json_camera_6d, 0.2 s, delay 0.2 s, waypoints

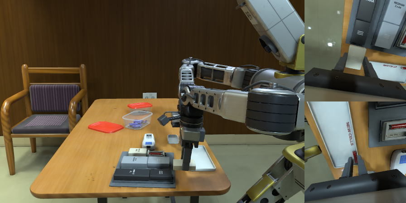R 129 162 1063, 0 97 24, -100 2 -7, 14. L 100 186 833, -10 97 24, 4 -23 97, 45. Base. Camera 438, 0 -97 -23
{"right": {"position": [0.129, 0.162, 1.063], "rotation": [0.069, 0.234, -0.970, -0.998, 0.018, -0.067], "gripper": 0.014}, "left": {"position": [0.100, 0.186, 0.833], "rotation": [-0.994, -0.109, 0.019, 0.044, -0.232, 0.972], "gripper": 0.045}, "base": [0.000, 0.000, 0.000]}

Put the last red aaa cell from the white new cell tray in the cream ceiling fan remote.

{"right": {"position": [0.137, 0.172, 1.066], "rotation": [0.068, 0.233, -0.970, -0.998, 0.017, -0.066], "gripper": 0.014}, "left": {"position": [0.100, 0.186, 0.834], "rotation": [-0.994, -0.110, 0.019, 0.044, -0.233, 0.971], "gripper": 0.035}, "base": [0.000, 0.000, 0.000]}
